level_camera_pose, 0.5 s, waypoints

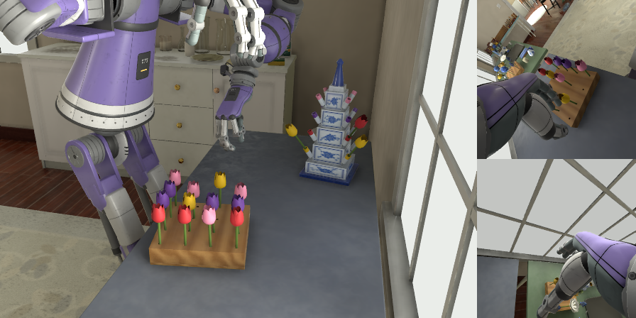R -20 95 594, 0 100 -1, 73 0 -68, 96, tips 15 -12 123, 21 106 124, 4 106 125, -13 107 122. L -7 421 1069, 20 98 -1, 55 -10 83, 37, tips 15 -21 125, 24 -73 126, 6 -73 126, -10 -40 66. Base. Camera 622, 0 40 92, 100 -1 0
R495524398500600499573500432096t500500500i500500500m500500500r500500500 L498605517520598499555490583037t500500500i500500500m500500500r500500500 B500500500

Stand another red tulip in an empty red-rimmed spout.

L470607479500599489549510586038t500501500
